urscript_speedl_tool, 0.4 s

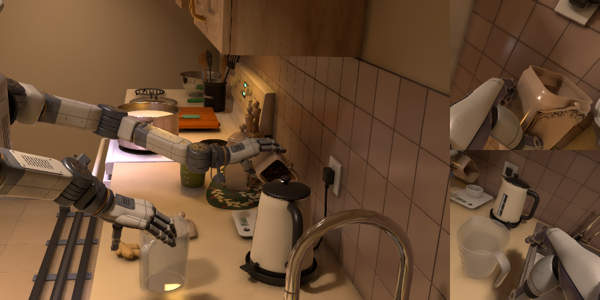R -154 537 1053, 13 94 31, 97 -19 15, 96, tips 15 -12 123, 21 106 124, 4 106 125, -13 107 122, -28 104 102. L 149 547 1598, 69 57 45, -65 76 4, 90, tips 17 -1 124, 21 -112 120, 5 -99 126, -12 -100 123, -27 -96 106. Base. Camera 704, 1 30 95, 100 -4 0

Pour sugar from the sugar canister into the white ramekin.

speedl(in_tool([0.000, 0.000, 0.000, 0.00, 0.00, 0.00]), a=5) # right
rq_move(0) # right
set_thumb([0.000, 0.000, 0.000]) # right
set_index([0.000, 0.000, 0.000]) # right
set_middle([0.000, 0.000, 0.000]) # right
set_ring([0.000, 0.000, 0.000]) # right
set_little([0.000, 0.000, 0.000]) # right
speedl(in_tool([0.017, -0.021, -0.027, 0.12, -0.29, 0.31]), a=5) # left
rq_move(56) # left
set_thumb([0.000, 0.000, 0.000]) # left
set_index([0.000, 0.000, 0.000]) # left
set_middle([0.000, 0.000, 0.000]) # left
set_ring([0.000, 0.000, 0.000]) # left
set_little([0.000, 0.000, 0.000]) # left
set_base([0.000, 0.000, 0.000])
